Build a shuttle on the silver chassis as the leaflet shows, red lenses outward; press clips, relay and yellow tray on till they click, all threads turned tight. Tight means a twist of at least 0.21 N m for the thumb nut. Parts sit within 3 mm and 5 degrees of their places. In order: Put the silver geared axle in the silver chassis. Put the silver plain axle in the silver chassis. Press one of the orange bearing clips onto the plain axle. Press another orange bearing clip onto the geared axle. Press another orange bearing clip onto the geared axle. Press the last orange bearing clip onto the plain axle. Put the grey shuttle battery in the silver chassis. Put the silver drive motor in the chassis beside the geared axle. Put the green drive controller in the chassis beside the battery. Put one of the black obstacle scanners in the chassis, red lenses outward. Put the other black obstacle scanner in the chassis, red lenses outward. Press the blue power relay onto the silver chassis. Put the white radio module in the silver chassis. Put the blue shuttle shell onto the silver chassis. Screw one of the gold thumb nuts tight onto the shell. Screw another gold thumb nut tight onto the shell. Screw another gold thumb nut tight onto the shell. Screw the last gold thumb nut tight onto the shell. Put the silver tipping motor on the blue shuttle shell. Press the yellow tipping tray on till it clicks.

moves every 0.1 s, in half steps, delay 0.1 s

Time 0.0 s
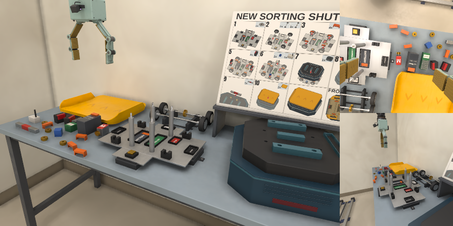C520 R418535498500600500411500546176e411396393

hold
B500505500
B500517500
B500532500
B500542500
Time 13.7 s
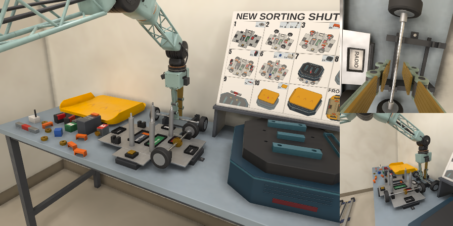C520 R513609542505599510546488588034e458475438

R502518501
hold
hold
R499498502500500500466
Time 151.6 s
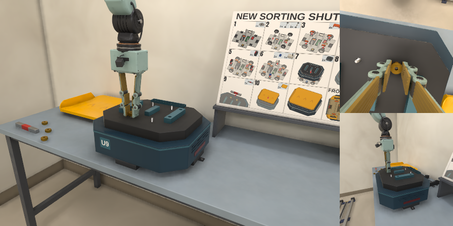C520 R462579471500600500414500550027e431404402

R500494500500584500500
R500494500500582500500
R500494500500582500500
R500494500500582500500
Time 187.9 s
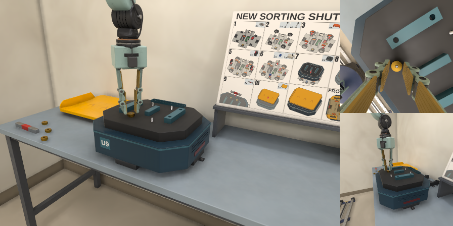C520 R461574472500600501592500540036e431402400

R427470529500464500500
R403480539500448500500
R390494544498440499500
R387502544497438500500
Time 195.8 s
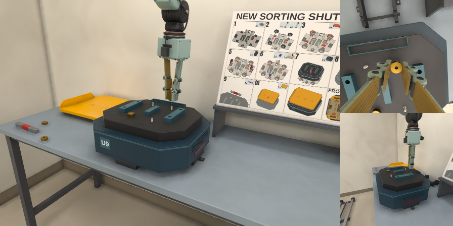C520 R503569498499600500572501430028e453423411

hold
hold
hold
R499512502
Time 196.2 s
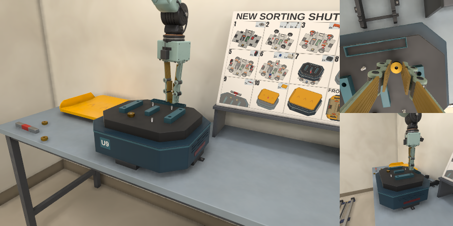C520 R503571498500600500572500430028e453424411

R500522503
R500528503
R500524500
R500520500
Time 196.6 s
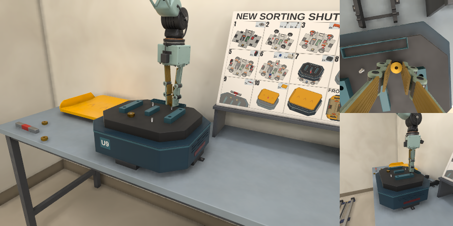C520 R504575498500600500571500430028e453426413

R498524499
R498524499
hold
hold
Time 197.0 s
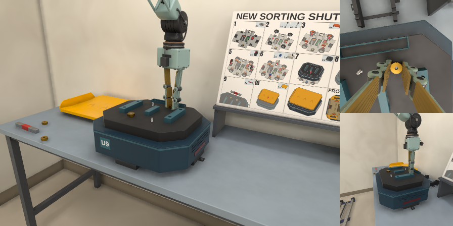C520 R503578498500600500571500430028e454427413

R502504501500500500510
R502504501500500500506
hold
hold
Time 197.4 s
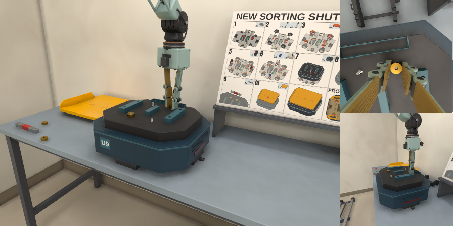C520 R504579498500600500571500430033e454428414

R500498500501500498479
R498496499
R498494499500504500500
R498494499499534502500
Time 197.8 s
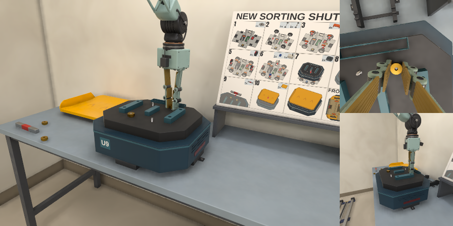C520 R504579498501600500571500430028e454428414

R498494499500566500500
R498494499500582500500
R498494499500584500500
R498494499502584501500
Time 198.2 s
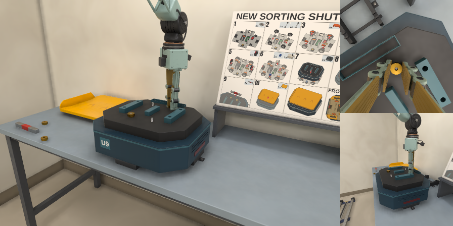C520 R504579498500600500532500405027e454428414

R497494500502584501500
R499494502500584500500
R499494502499582502500
R499494502502582501500
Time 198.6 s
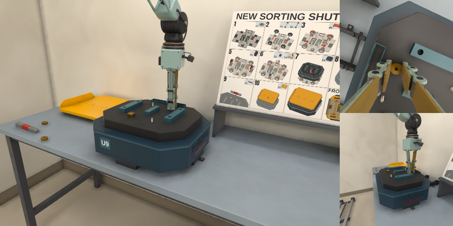C520 R504579498501600500471500404027e454427414

R499494502502584501500
R499494502500584500500
R499494502500584500500
R499494502500584500500
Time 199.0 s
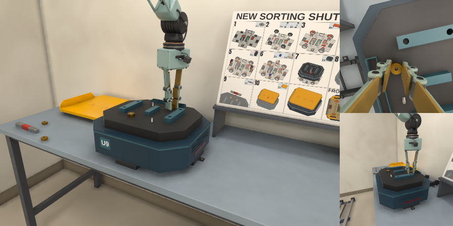C520 R504579497500600500421500439027e454428414

R499494502502582501500
R499494502502582501500
R500494503502584501500
R500494503500584500500
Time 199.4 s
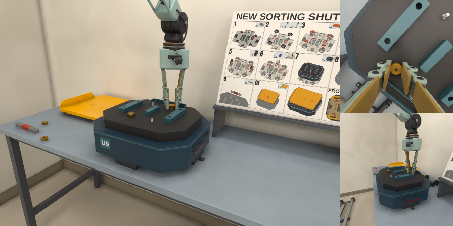C520 R503579497500600500400500496027e454427413

R500494503500582500500
R500494503500582500500
R500494503500584500500
R500494503501582498500
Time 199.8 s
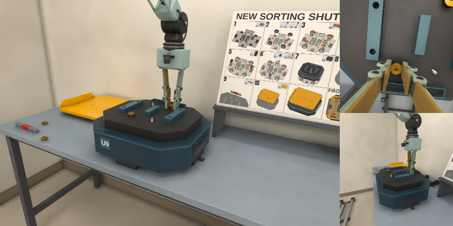C520 R503579497500600499416500554027e454428414

R500494503501584498500
R500494503501584498500
R502494501500582500500
R502494501500582500500
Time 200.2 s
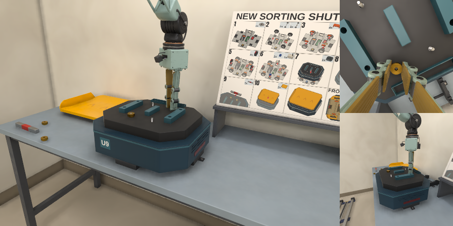C520 R503579498500600500463500593027e454428414

R502494501501582498500
R502494501501584498500
R502494501500584500500
R502494501502582501500
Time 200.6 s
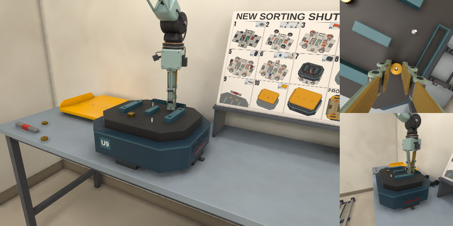C520 R503579498500600500524500597027e454428414

R502494501501582498500
R500494500500584500500
R500494500500584500500
R501494498502584501500
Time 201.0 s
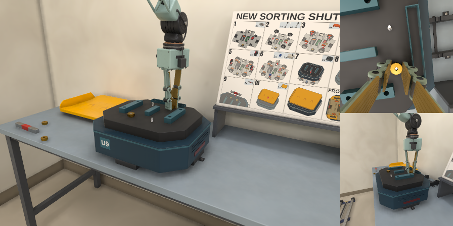C520 R503579498500600500576500565027e454428414

R501494498500582500500
R501496498500582500500
R500496500500582500500
R500496500500582500500
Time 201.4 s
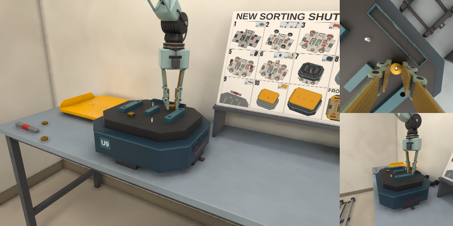C520 R503579498500600500600500510027e454428414

R500496500500572500500
R500494500500542500500
hold
hold
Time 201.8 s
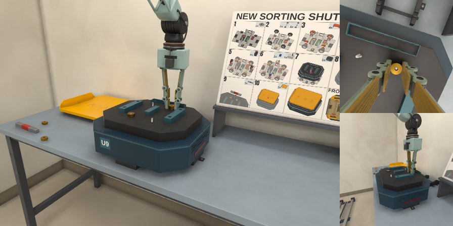C520 R504579498500600500595500469027e454428414

R500494500500500500510
R500494500500500500508
hold
hold
R498502499
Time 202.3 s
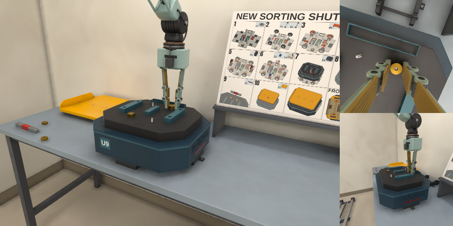C520 R504578498500600500595500469036e454427413

R498504499500476500500
R498502499500444500500
R500500500500424500500
R500500500500418500500
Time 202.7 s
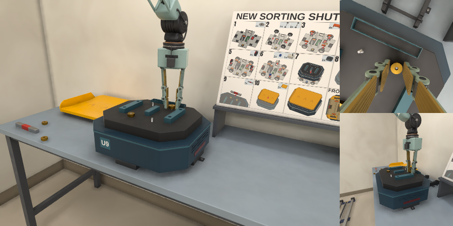C520 R503578498500600500599500487036e454427413

R501500498500418500500
R501500498500418500500
R500500500500418500500
R500500500500418500500
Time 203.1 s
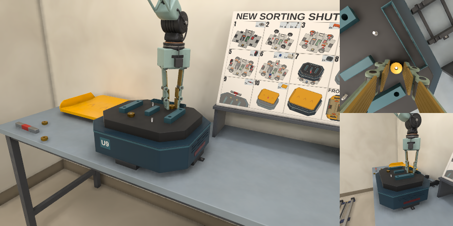C520 R503578498500600500589500547036e454427413

R500500500500418500500
R500500500500418500500
R500500500500418500500
R500500500500418500500
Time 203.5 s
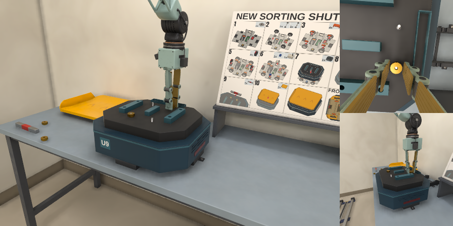C520 R503579498500600500546500589036e454427413

R500500500500420500500
R500500500500420500500
R500500500500418500500
R500500500500418500500
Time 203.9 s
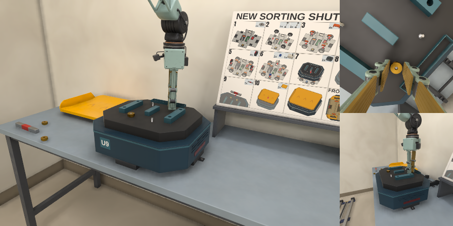C520 R503578498500600500487500599036e454428413

R500500500500420500500
R500500500501420498500
R500500500501418498500
R500498500500418500500
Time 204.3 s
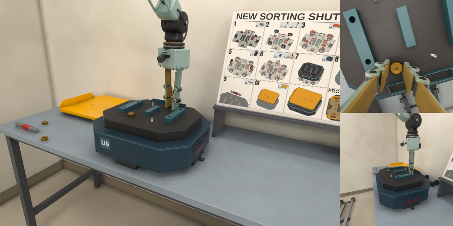C520 R504579498500600500433500574036e454427413

R500500500500418500500
R500500500500418500500
R500500500500418500500
R500500500500418500500
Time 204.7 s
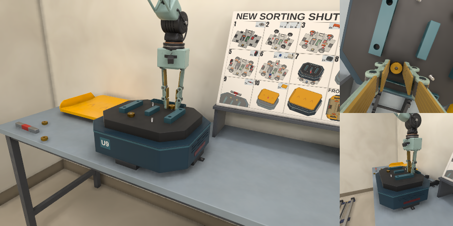C520 R503578498500600500402500522036e454427413

R500502500500420500500
R500500500500420500500
R500500500500418500500
R500500500500418500500
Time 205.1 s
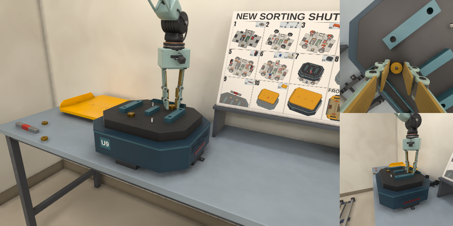C520 R503579498500600500407500463036e454428413

R500500500501418498500
R500500500501418498500
R500498500500418500500
R500500500500420500500
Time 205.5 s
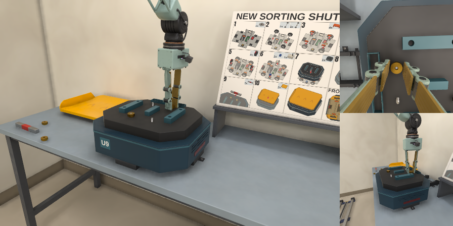C520 R503579498500600501446500416036e454427413

R500500500500420500500
R500500500500426500477
R500500500500454500500
hold
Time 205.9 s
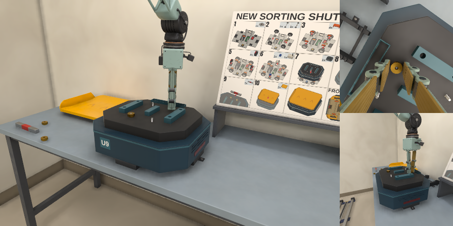C520 R503578498500600500501500400036e454427413

hold
hold
hold
R500498500500508500500
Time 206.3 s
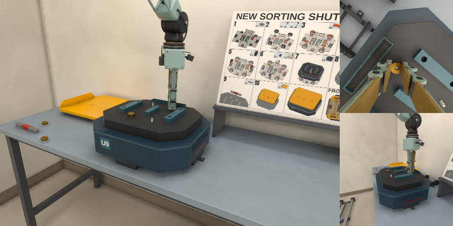C520 R503579498500600500508500400026e454427413

R500498500500538500500
R500498500500566500500
R500498500500580500500
R500498500500582500500
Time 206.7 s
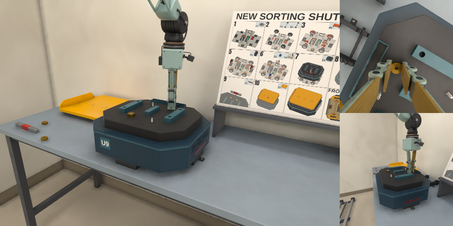C520 R503579498500600500482500402026e454427413

R500498500500582500500
R500498500500582500500
R500498500500582500500
R500498500500582500500
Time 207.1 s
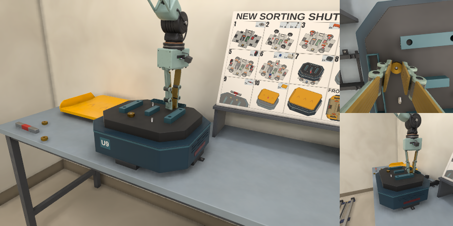C520 R503579498500600500429500430026e454427413

R500498500500580500500
R500498500500580500500
R500498500500582500500
R500498500500582500500
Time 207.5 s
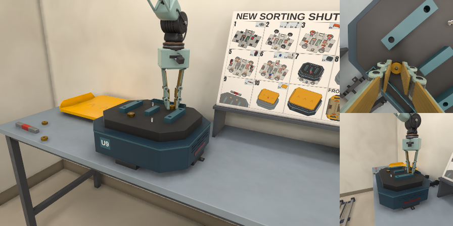C520 R503579498500600500402500482026e454427413

R500498500500582500500
R500498500500582500500
R500498500500582500500
R500498500500582500500
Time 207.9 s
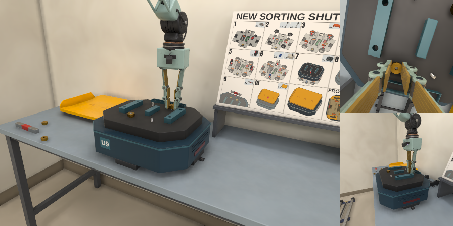C520 R503579498500600500409500542026e454427414

R500498500500582500500
R500498500502582501500
R500498500502580501500
R500498500500580500500
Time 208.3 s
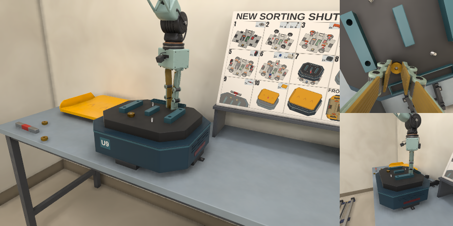C520 R503579498500600500450500587026e454427414

R500498500500582500500
R500498500502582501500
R500498500502582501500
R500498500500582500500
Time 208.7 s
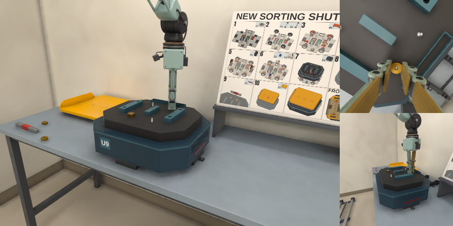C520 R503579498500600500508500600026e454428414

R499498502500582500500
R499498502500580500500
R500498500500580500500
R500498500500582500500
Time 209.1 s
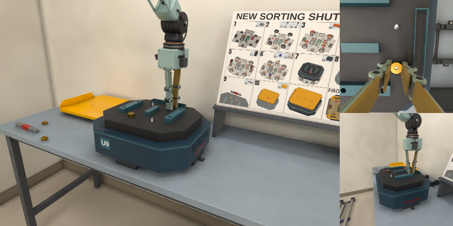C520 R503579498500600500563500577026e454428414

R500498500500582500500
R499498502500582500500
R499498502500582500500
R500498500501582498500
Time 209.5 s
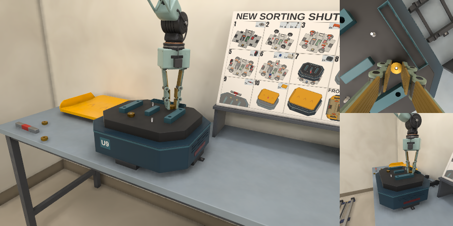C520 R503579498500600500596500527026e454428414

R500498500501582498500
R500498500500564500500
R499498502500532500500
hold
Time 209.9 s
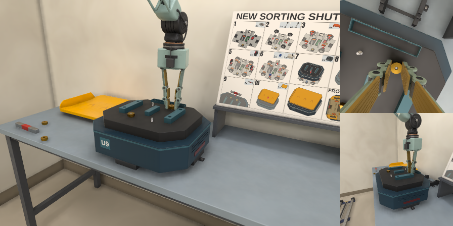C520 R503579498500600500596500472026e454428414

hold
R500498500500498500510
hold
hold
hold
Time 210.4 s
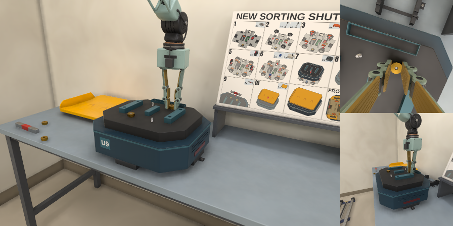C520 R503579498500600500595500469026e454428414

hold
hold
R500500500500496500500
R500502500500468500500
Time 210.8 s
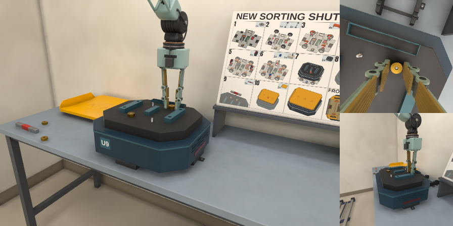C520 R503578498500600500595500469036e454428414

R500500500500436500500
R500500500500420500500
R500500500500418500500
R500500500500418500500
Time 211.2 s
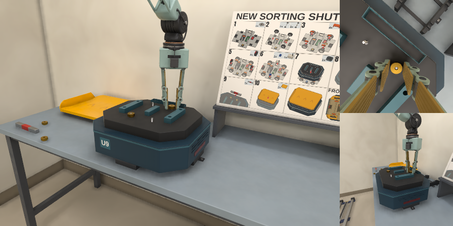C520 R503579498500600500599500515036e454428414

R500500500500420500500
R500500500500418500500
R500500500500420500500
R500500500500418500500
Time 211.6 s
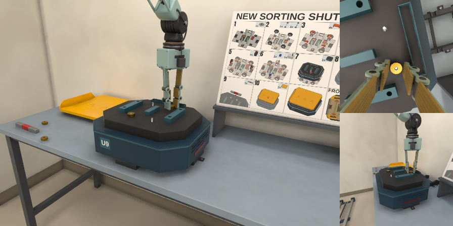C520 R503579498500600500573500569036e454428414

R500500500500420500500
R500500500500420500500
R500500500500418500500
R500500500500418500500
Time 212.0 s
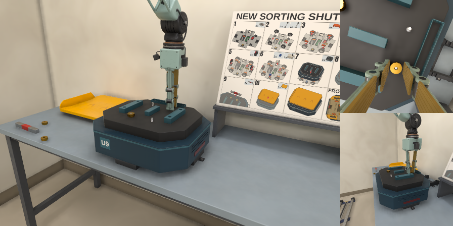C520 R503579498500600500521500598036e454428414

R500500500500420500500
R500500500500420500500
R500500500500418500500
R500500500500420500500
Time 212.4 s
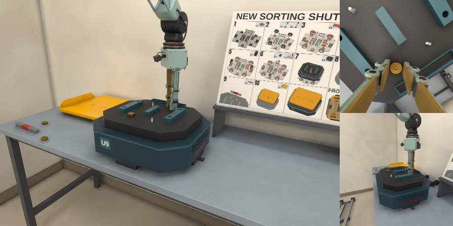C520 R503579498500600500462500593036e454427414

R500500500500420500500
R500500500500418500500
R500500500500418500500
R500500500500418500500
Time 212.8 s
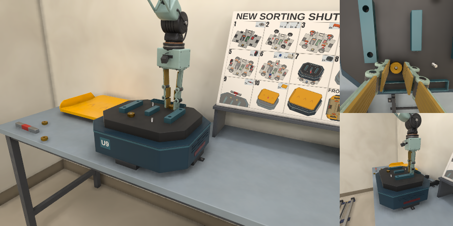C520 R503579498500600500416500554036e454428413

R500500500500420500500
R500500500500420500500
R500500500500420500500
R500500500500418500500
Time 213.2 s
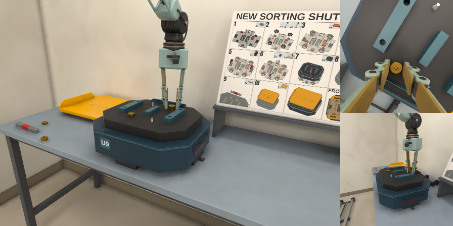C520 R503579498500600500400500498036e454428414

R500500500501418498500
R500500500501418498500
R500500500500420500500
R500500500500420500500
